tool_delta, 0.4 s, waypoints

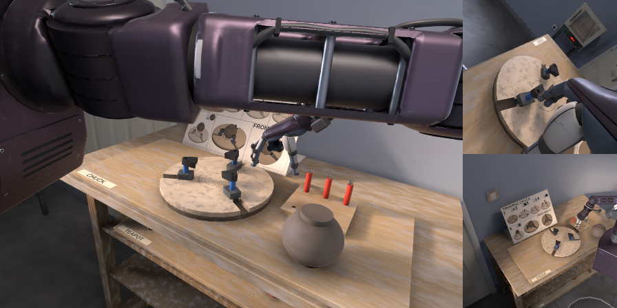R 107 257 543, 3 100 4, -89 1 46, 79, tips 12 -7 104, 20 85 105, 6 85 105, -8 34 55, -18 33 50. Base. Camera 1239, 2 40 92, 100 -5 0

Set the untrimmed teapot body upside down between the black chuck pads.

R586386487500505490501t500500500i500500500m500500500r500500500l500500499 B500500500
